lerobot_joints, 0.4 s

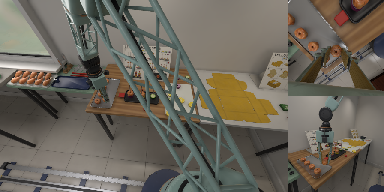R joints -46 47 102 0 30 94, 576 571 78, 1 1 -100, -74 -67 -1, 45. Torso joints 163. Camera 56 219 786, 62 7 -78, 11 -99 0
{"j1.pos": -46.3, "j2.pos": 47.3, "j3.pos": 102.2, "j4.pos": -0.3, "j5.pos": 29.8, "j6.pos": 94.3, "grip.pos": 26, "t1.pos": 163.0}

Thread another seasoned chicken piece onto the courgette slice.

{"j1.pos": -43.0, "j2.pos": 40.1, "j3.pos": 104.3, "j4.pos": -0.1, "j5.pos": 35.4, "j6.pos": 88.1, "grip.pos": 23, "t1.pos": 163.0}
